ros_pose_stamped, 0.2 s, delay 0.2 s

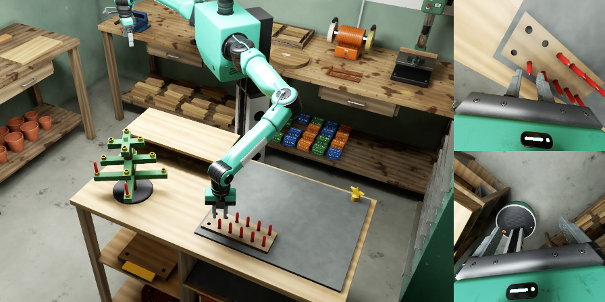R 462 -279 368, 0 0 -100, 0 -100 0, 110. L 412 779 101, 1 0 -100, -91 41 -1, 28. Base. Camera 881 1820 1319, -33 -71 -62, -91 41 2
right_pose: {position: {x: 0.4618, y: -0.2787, z: 0.3680}, orientation: {x: 1.000, y: 0.000, z: -0.001, w: 0.000}}
right_gripper: {position: 0.1100}
left_pose: {position: {x: 0.4117, y: 0.7790, z: 0.1014}, orientation: {x: -0.544, y: 0.839, z: -0.002, w: 0.002}}
left_gripper: {position: 0.0281}
base: {forward: 0.0000, left: 0.0000, turn_left: 0.000}

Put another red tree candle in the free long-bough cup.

right_pose: {position: {x: 0.4617, y: -0.2785, z: 0.3681}, orientation: {x: 1.000, y: 0.000, z: -0.001, w: 0.000}}
left_pose: {position: {x: 0.4109, y: 0.7796, z: 0.0703}, orientation: {x: -0.544, y: 0.839, z: -0.002, w: 0.002}}
